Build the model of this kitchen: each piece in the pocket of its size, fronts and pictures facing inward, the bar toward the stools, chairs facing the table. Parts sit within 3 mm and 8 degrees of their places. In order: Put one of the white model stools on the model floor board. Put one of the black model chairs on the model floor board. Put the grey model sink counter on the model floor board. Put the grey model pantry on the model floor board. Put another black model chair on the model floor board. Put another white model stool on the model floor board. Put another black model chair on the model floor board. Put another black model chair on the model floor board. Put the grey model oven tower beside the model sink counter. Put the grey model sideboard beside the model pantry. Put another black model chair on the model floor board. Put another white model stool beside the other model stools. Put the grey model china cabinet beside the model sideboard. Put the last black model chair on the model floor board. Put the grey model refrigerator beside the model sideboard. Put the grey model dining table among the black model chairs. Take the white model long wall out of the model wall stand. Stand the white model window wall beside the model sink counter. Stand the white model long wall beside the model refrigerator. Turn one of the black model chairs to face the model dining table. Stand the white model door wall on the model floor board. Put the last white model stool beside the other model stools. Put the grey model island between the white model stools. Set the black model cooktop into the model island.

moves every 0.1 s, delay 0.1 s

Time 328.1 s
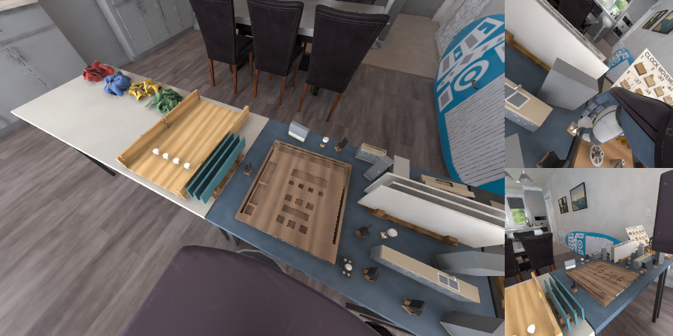C557 R662626231500600500554500584018t513525605i520554605m506556605r492534551l482534546e593585178 E527557

R460480520500499500500i499496499r500500498
R453490525500498501500t501514495i499494498m499490496r500501498l500501498e491499487
R447498530e492498489
R445502533500498501500t500514496
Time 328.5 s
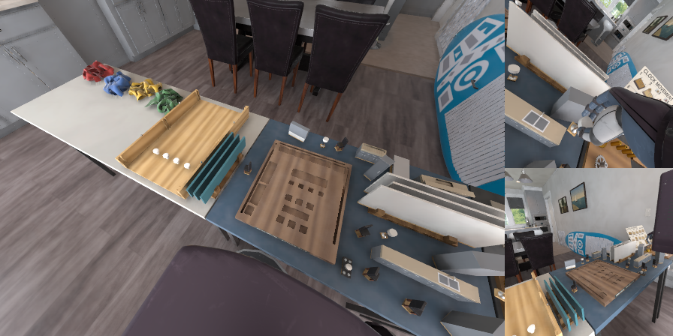C557 R646616239501600500553500585017t513525604i519554605m505556605r492534549l482535543e590585172 E527557

R446503536500498501500
R447504538500498501500i500495499r500501499e505502507
R448504539501498501500e514491510
R449503541501497501500e521488517
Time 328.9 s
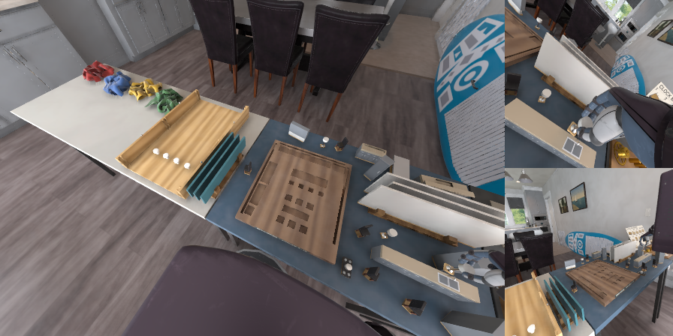C557 R624617253500600499551501586016t513525604i519553605m504556605r492535548l482535543e589586173 E527557

R450503543e529481528
R454503543500498501500
R457504541
R460503539501498501500e508524546
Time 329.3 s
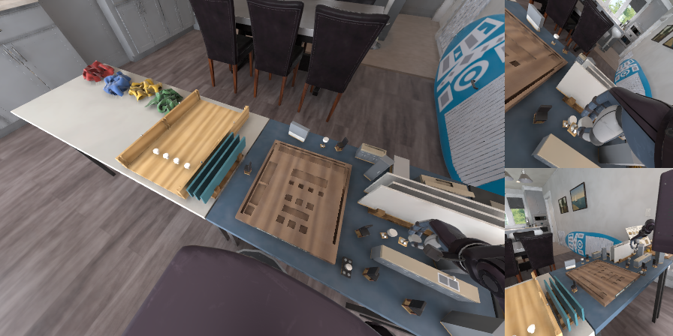C557 R604619271500600499549501587016t513525604i520553605m504556605r492535547l482535543e600580184 E527557

R463502538e507519546
R466501536501498500500e512501547
R468501535500498500500e517484549
R469502535500498501500e517474552
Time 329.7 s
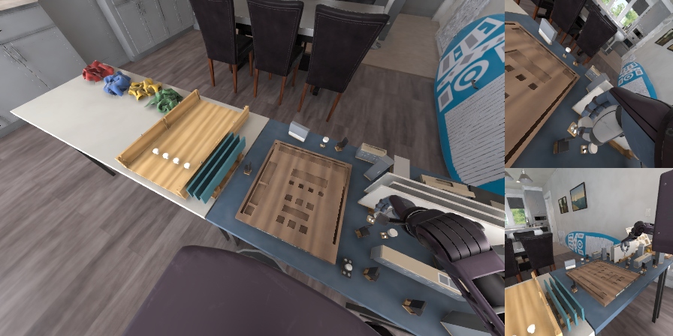C557 R588619286500600500547500588016t513525604i520553605m504556605r492535547l482535543e604587204 E527557

R469503535e513473555
R468507537e504479558
R467513540500498500500e494490558
R469521536e488498550
